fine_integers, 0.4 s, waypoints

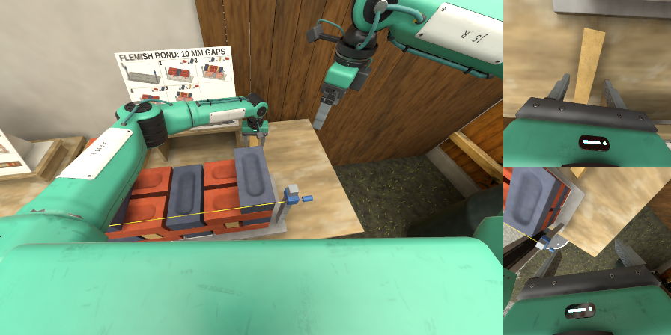R 485 -200 460, 0 1 -100, 81 -58 0, 105. L 668 -23 137, 0 1 -100, 1 100 1, 66. Base. Head -1 56. Camera 127 -3 737, 56 -1 -83, -1 -100 0
48465,-20040,45974,-27926,-14309,-105,10546,66818,-2275,13682,-174,-31403,-170,6644,0,0,0,-141,9758

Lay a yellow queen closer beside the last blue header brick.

48391,-19990,46139,-27887,-14366,-95,10546,67237,-2073,6682,-311,-31430,-42,6644,-7,-7,-5,-141,9753
